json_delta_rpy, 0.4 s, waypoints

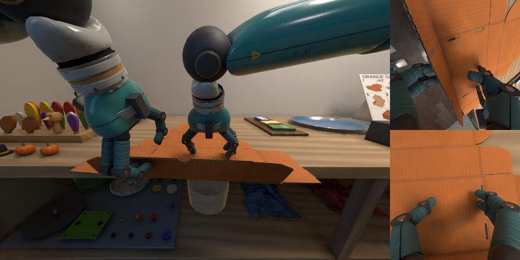R 527 -41 922, 48 -10 -87, -10 -99 6, 76, tips 0 -46 145, 12 46 147, -12 49 146. L 433 85 957, 44 -17 -88, 82 -32 48, 45, tips 0 30 129, 12 -35 132, -12 -30 131. Base. Head 0 17. Camera 199 0 1079, 96 0 -29, 0 -100 0

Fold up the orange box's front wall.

{"right": {"position": {"x": -1.1, "y": -2.9, "z": -16.4}, "rotation": {"roll": -1.0, "pitch": 1.2, "yaw": 0.0}, "thumb": {"thumb_x": 0.0, "thumb_y": -1.6, "thumb_z": 0.9}, "index": {"index_x": 0.0, "index_y": 0.7, "index_z": 0.0}, "middle": {"middle_x": 0.0, "middle_y": -3.5, "middle_z": 0.9}}, "left": {"position": {"x": 54.4, "y": -5.1, "z": 0.2}, "rotation": {"roll": 2.3, "pitch": 6.1, "yaw": 0.2}, "grip": 0.31, "thumb": {"thumb_x": 0.0, "thumb_y": -0.1, "thumb_z": 0.0}, "index": {"index_x": 0.0, "index_y": 12.1, "index_z": -4.0}, "middle": {"middle_x": 0.0, "middle_y": 0.8, "middle_z": -0.5}}, "head": {"pan": 0.2, "tilt": 0.1}}
